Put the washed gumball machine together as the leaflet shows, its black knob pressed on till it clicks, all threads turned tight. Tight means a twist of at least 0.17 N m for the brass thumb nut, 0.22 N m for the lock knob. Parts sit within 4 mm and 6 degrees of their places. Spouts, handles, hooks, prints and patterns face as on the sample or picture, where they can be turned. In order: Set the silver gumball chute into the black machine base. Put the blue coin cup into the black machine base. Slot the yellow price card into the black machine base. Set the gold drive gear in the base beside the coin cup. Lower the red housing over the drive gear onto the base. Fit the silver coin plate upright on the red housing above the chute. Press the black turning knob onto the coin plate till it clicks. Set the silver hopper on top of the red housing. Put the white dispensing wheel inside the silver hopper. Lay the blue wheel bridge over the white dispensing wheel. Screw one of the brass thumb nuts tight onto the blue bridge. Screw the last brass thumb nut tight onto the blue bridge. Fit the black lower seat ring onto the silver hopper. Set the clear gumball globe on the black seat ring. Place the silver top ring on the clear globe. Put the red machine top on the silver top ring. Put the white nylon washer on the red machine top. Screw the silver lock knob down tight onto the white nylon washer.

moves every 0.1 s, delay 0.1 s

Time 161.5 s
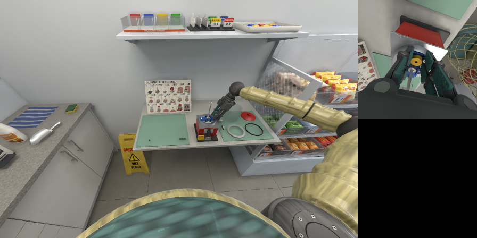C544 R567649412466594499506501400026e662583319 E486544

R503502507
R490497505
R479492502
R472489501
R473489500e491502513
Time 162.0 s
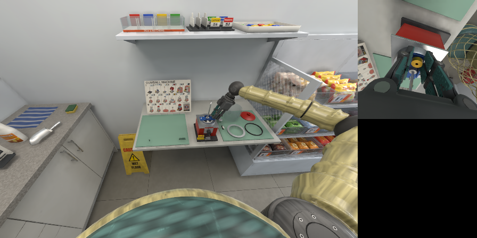C544 R565649413466594498507500400026e661583321 E486544

R483493496
R494497493
R509502494
R520507497
R525510499
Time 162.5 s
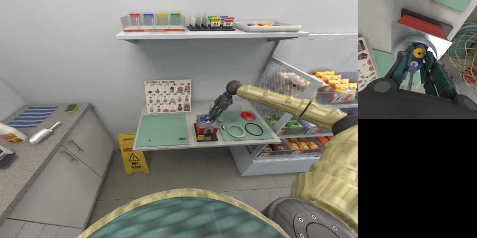C544 R562647411466594498506501400027e661583322 E486544

R525511500
R515506504
R504502506
R489496505
R478492502
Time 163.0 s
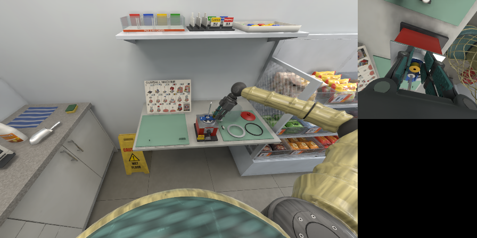C544 R570650413466594498506500400027e662583319 E486544

R472489501
R474489500
R483493496e497503504
R494497493
R509503494
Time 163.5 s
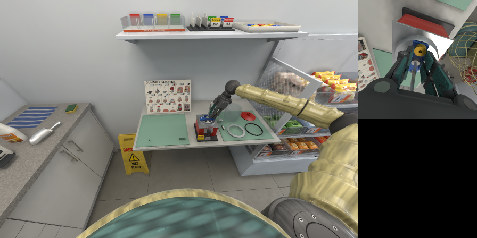C544 R559647412466594498506500400026e659584324 E486544

R519507497
R525510499
R525510500
R515507504
R503503507
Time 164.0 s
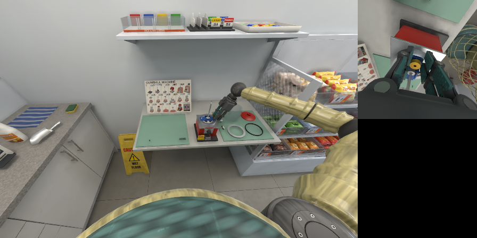C544 R569650412465594499506501400026e663584318 E486544

R489496506
R478492502
R472489501
R474489500
R483492496
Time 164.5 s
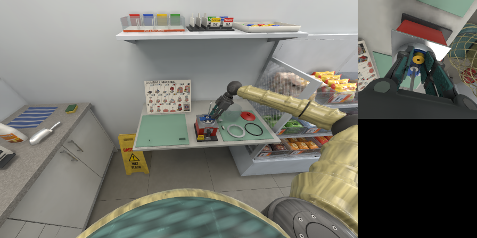C544 R562648413466594497506499400027e660584322 E486544

R494496493
R509503494
R520507497
R525509499
R524510500e508504487
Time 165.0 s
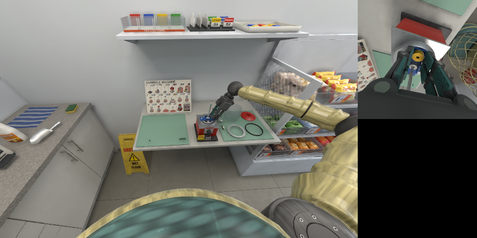C544 R565648411466594498506501400026e661583321 E486544

R515507504
R503503507
R490496505
R478491502
R472489501
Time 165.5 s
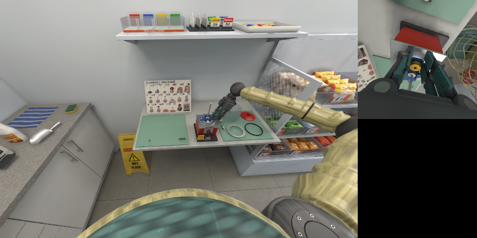C544 R567650413466594497506500400027e662584319 E486544

R473490501
R482493501
hold
hold
hold
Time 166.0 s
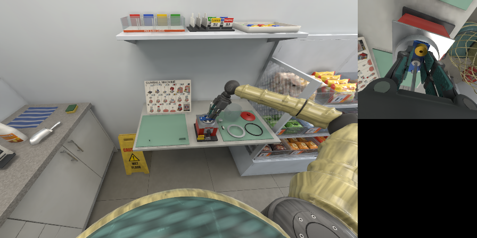C544 R559647413466594497506499400027e659584324 E486544

hold
R500498497
R502499493
R510502494
R519506497
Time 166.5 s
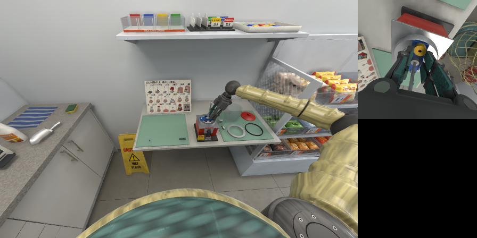C544 R560647411466594498506500400026e660584323 E486544

R524509499
R525511500
R517507503
R505503506
R488496506
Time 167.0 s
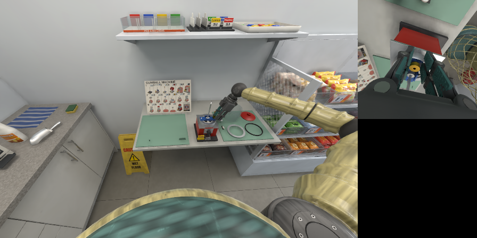C544 R570651413465594498506501400026e663583318 E486544

R477492502e492504512
R472489500
R473490500
R483493496
R495497493
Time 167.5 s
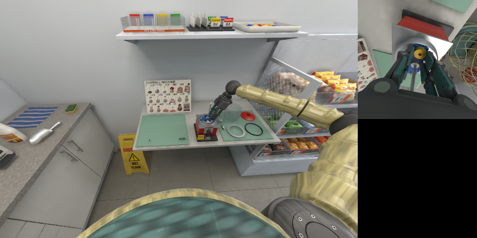C544 R560647413466594498506500400026e660584323 E486544

R510503494
R520507497
R525510499
R524509500
R515507504
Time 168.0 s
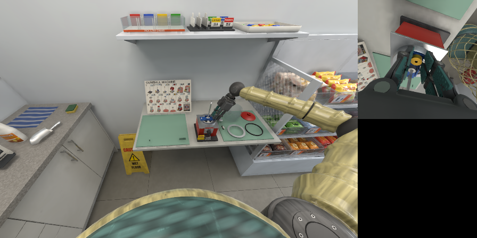C544 R567650412466594499506501400026e662584319 E486544

R503503507
R489496505
R478492502
R472489501
R474489500
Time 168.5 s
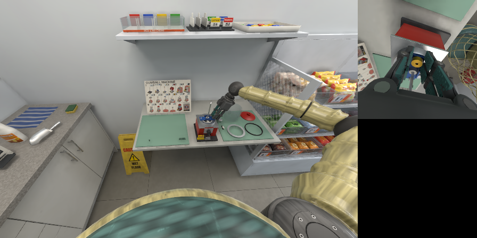C544 R564649413466594498507500400026e661584321 E486544

R483492496
R495497493
R509503494e507504489
R519507497
R525510499
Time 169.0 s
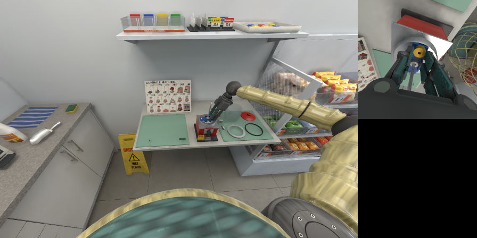C544 R562648411466594498506501400027e661584322 E486544

R524509500
R515507504
R503503507
R489496506
R478491502
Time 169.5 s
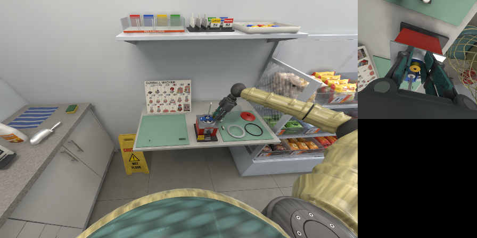C544 R569652413466594498506500400027e662585319 E486544

R473489501
R474490500
R483493496
R495496493
R509502494
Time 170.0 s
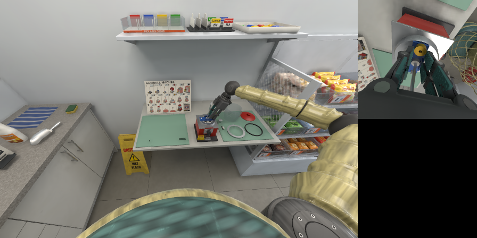C544 R559648412466594498506500400026e659584323 E486544

R519507497
R523509500
R522509501499497499504
R511505505500481497500e494505509
R500501509501463495500e483506525
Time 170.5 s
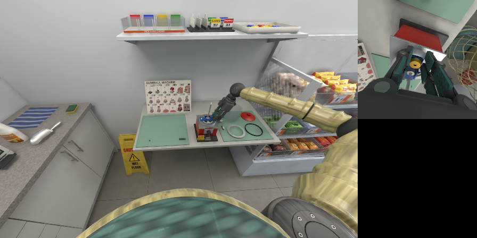C544 R569651412467594497511500401031e662584319 E486544

R493499511501452496500e475505535
R492498509501452498489e476502532
R494498504500469499500e485502519
hold
hold
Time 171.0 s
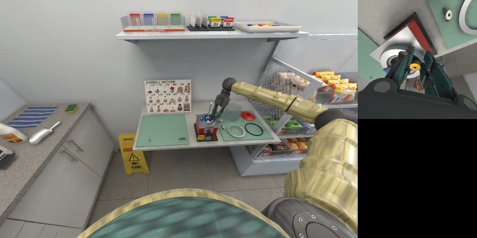C544 R567651416479595479571500430024e653585332 E486544

R499499500500502500500
R500499499500512500494
R501499497500523500500
R502499495500530500500
R503499494500532500500
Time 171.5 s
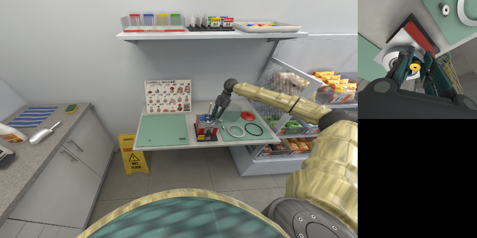C544 R567651415475596484555500416024e655585330 E486544

R502499494500533500500
R501499494500533500500
R500498494500530500500e511501483
R499498495500524500500
R499499497500514500500
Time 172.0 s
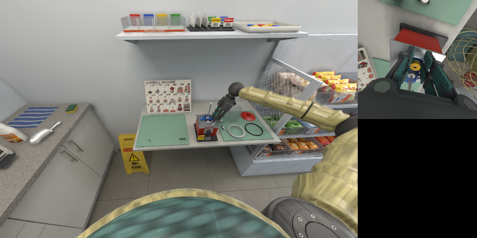C544 R568651412471596500500500400023e662584320 E486544

hold
hold
hold
R499499497499513500500
R499499495499524500500
R499499496500519500500
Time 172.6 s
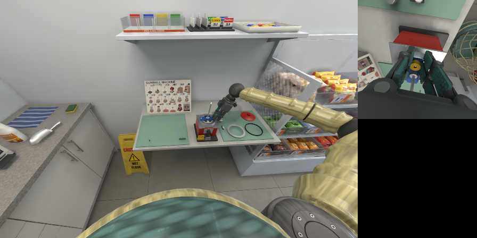C544 R568651411471596504486500401023e663584318 E486544

hold
hold
hold
R498499498500513501490
R497499496500524501500
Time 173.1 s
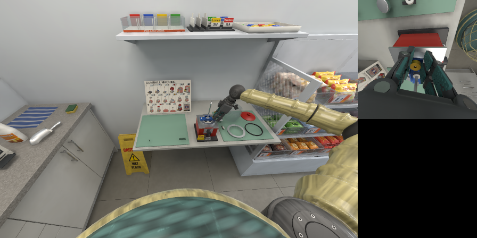C544 R568651410472596509471500404024e664583316 E486544

R498499497500519500500
hold
hold
hold
hold
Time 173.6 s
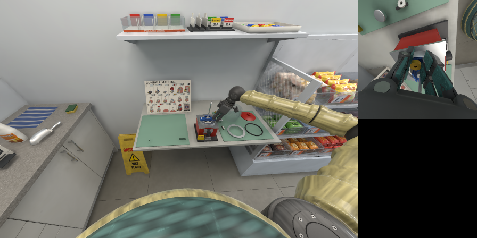C544 R567651410475596515450500414024e665583314 E486544

hold
hold
R500499499
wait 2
R501499498499500500510
R501499499499500500508
R500499499
hold
R499494499
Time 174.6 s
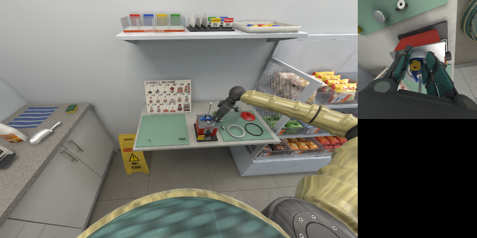C544 R568651409475596514450500414032e665583314 E486544

R499485499
R500480501501499500505
R500482503501496499500
R502487507500489497500
R504493512500482495500
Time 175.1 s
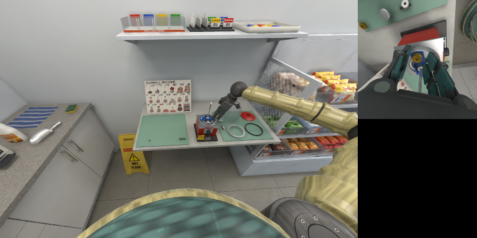C544 R568643410475596514454501411037e665581314 E486544

R506499517500476494500e489503518
R507501520499472494500e486504522
R507501523499470494500e484503524
R505502525499469495500e481502527
R502507527498469495500
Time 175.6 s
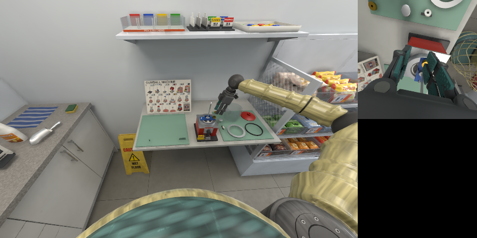C544 R572642421481598502501502400037e659582323 E486544

R500511531497469495500
R499515535496469496500
R498519538496469498500
R500521537496468499500e462510537
R505522533496468500500e464512532
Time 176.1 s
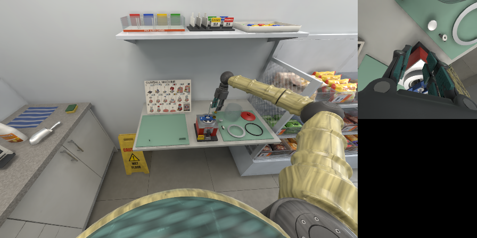C544 R572650439489598486556494417037e644583342 E486544

R509521530496469501500
R513520528497469502500
R514520527497469503500
R515520526496469504500
R516519525496470504500
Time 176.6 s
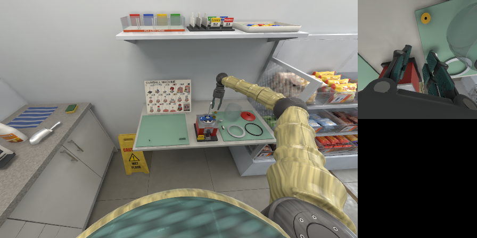C544 R578661455496596473592493462037e625589357 E486544

R516518523496471504500
R513516518497476504500
R509515513498483503500
R507513507499490501500
R503511503500495500500
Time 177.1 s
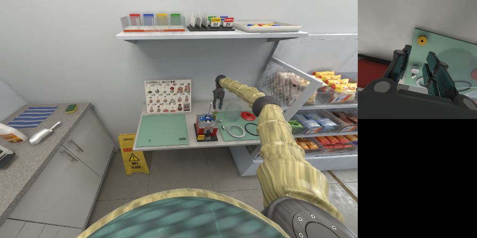C544 R585670465501594466600500504037e606593367 E486544

R501507501
hold
hold
hold
R499507499
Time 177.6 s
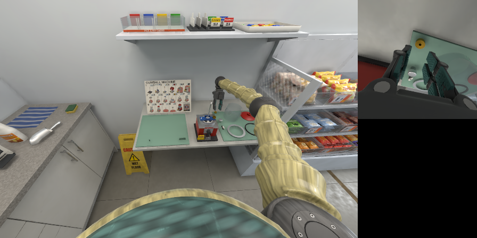C544 R586673465502594466600500506037e603595368 E486544

R500516498
R500521498
R500520499
R499515499
R499509499
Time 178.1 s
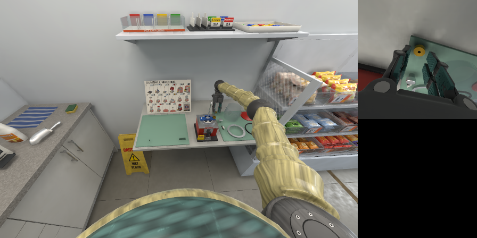C544 R586682465502594466600500506037e602599368 E486544

hold
hold
R500499500500500500483
hold
hold
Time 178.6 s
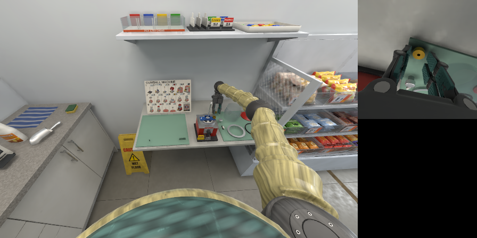C544 R586684465502594466600500506032e601600368 E486544

hold
hold
R499499500500500500496
hold
hold
hold
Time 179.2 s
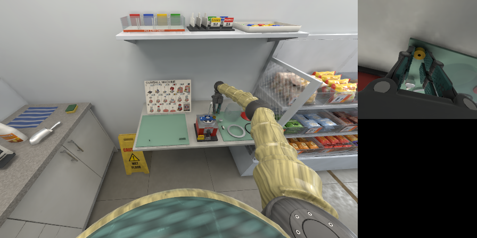C544 R586684465502594466600500506023e600600368 E486544

R499490499
R498480498501499500500
R492473495502495500500
R484472491503489500500e522487493
R471468487505483500500e526485490
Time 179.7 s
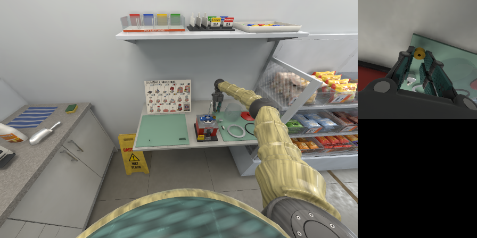C544 R584677464503594467600500509023e605596367 E486544

R463464482506478499500
R458462478505477498500
R456461476504478498500
R455461475503480498500
R457462474502481498500e505484497
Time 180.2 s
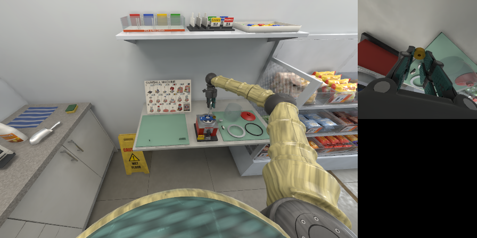C544 R565658455516597481589494545023e617586362 E486544

R457463472501484498500e500486501
R457463471501486497500e496484503
R458465468500485497500e495486503
R460466466500483497500
R470477462498478497500e497473501
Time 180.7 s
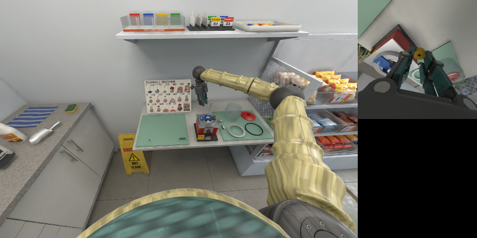C544 R543638439525596491571488570023e618577362 E486544

R482487461496473497500e503464496
R495498464494470498500e510475492
R505507468492470498500
R513513472491471498500
R517516476492473498500
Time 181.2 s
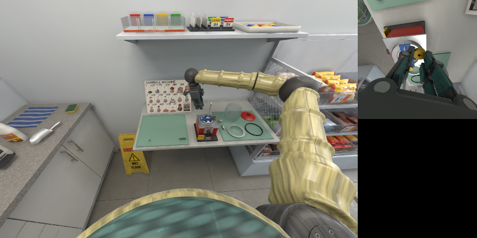C544 R536634420532595500528491596023e621566360 E486544

R514516481494479498500
R510514488496485498500
R505512494497492499500
R502510498
R500505499
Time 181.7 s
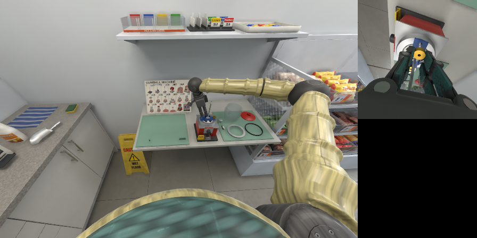C544 R543642411535594502494500600023e628567355 E486544

hold
R499499500
hold
hold
hold
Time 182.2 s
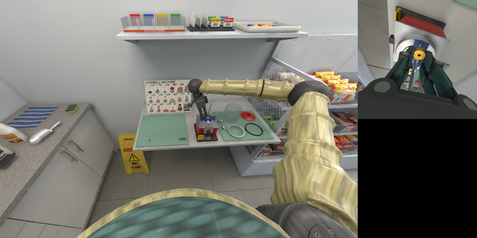C544 R543643411535594501494501600023e628568355 E486544

R500502499
R500505499
R499507500
R499507500
R499506500
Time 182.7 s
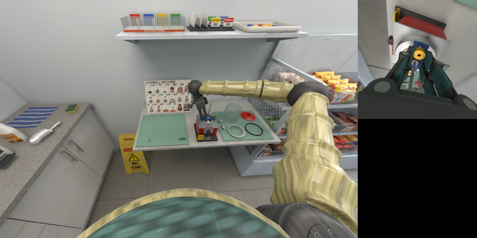C544 R543645411535594501494501600023e628569355 E486544

R500505499501500501500
R500503499
hold
hold
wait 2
R501499501500500500510
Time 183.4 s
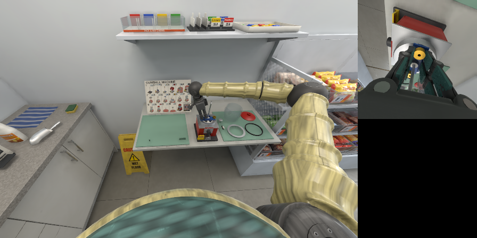C544 R543647411534594502494500600023e628569355 E486544

R500498502500500499503
R493501502e495504504
R483505501
R476509501500500500500
R475509501
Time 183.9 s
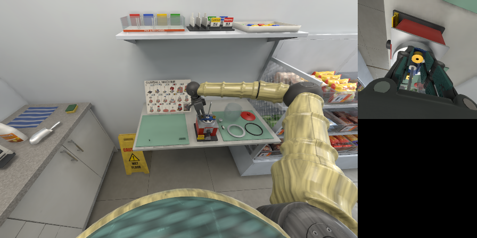C544 R539648412535594502494500600026e626570357 E486544

R484506496
R495502494
R510497494
R521493497
R525490498
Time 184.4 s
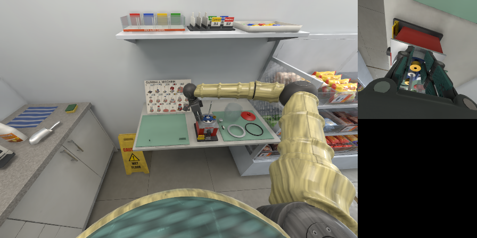C544 R537649410535594502494500600026e623570358 E486544

R524490500
R515493504
R504497507e502503499
R489502505
R479507502
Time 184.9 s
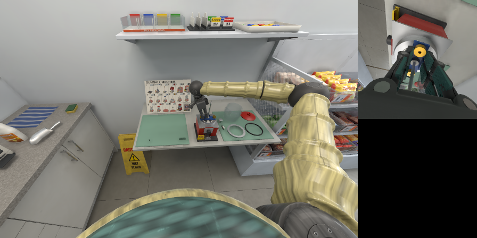C544 R544646412534594502494500600027e629569355 E486544

R473509501
R474510500
R484507496
R496503493
R511498494
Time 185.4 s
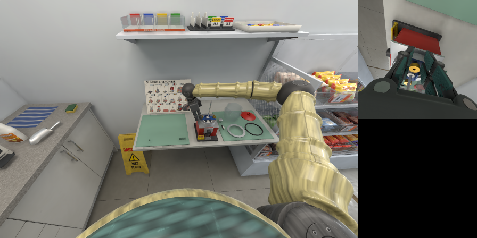C544 R534650410535594502494501600026e621570360 E486544

R521493497
R525489499
R524490499e519500487
R515493503
R504498507
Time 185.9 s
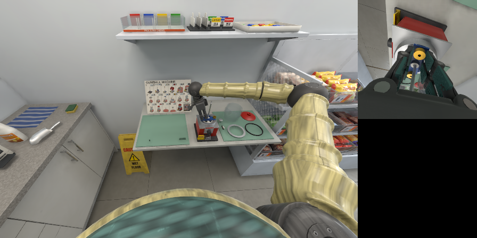C544 R544647410534594502494500600026e629570354 E486544

R489503506
R478507502
R473509501
R475510501
R484507496
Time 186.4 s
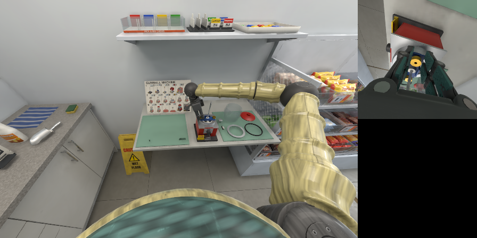C544 R536650412535594501494501600027e624571359 E486544

R495502493
R510497494
R521493497e520501487
R525490498
R524490500
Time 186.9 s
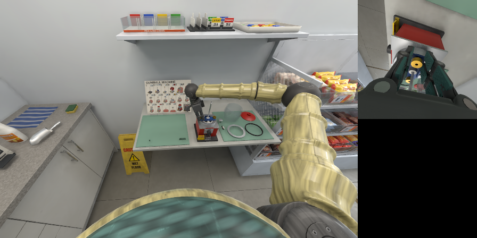C544 R539649410534594502494500600026e625571357 E486544

R515493504
R504497507
R489502505
R479507502
R474510501
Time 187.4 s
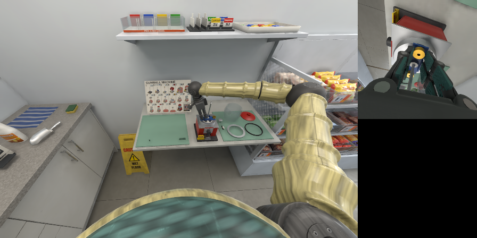C544 R541648412534594502494501600027e627570356 E486544

R475510500
R484506496
R495503493e502503499
R510498494e513503492
R521493497
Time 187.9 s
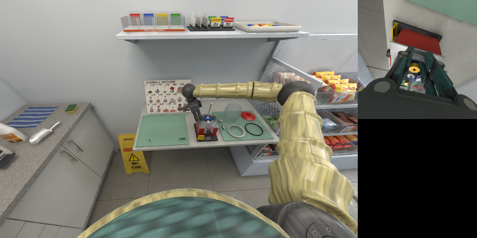C544 R534650410535594502494500600027e622570359 E486544

R525489499
R524490499
R515493504
R504497507
R490502505
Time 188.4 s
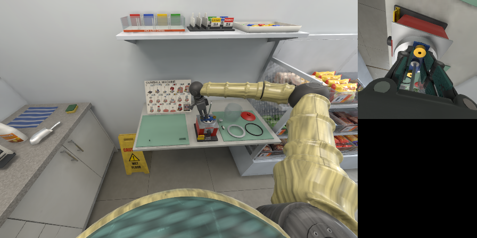C544 R544647411534594502494500600026e629570354 E486544

R479507502
R473510501
R474511500e483508512
R484507496e491505506
R496503493e502503499
